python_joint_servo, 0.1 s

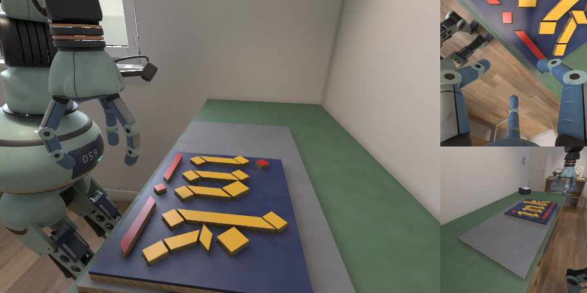R joints 40 12 121 8 40 29, 292 -257 156, 1 -1 -100, 26 -97 1, 83, tips 0 -50 146, 43 25 147, -43 25 147. Torso joints 277. Base. Camera 514 -565 324, -10 90 -43, 99 12 2
arm.servo_j([0.707, 0.215, 2.119, 0.137, 0.697, 0.502])
arm.gripper.move(0.083)
arm.move_thumb(0.000, -0.050, 0.146)
arm.move_index(0.043, 0.025, 0.147)
arm.move_middle(-0.043, 0.025, 0.147)
torso.move(0.277)
base.move(0.000, 0.000, 0.000)

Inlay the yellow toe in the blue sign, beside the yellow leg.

arm.servo_j([0.709, 0.178, 2.169, 0.137, 0.694, 0.499])
arm.gripper.move(0.084)
arm.move_index(0.044, 0.025, 0.147)
arm.move_middle(-0.043, 0.026, 0.147)
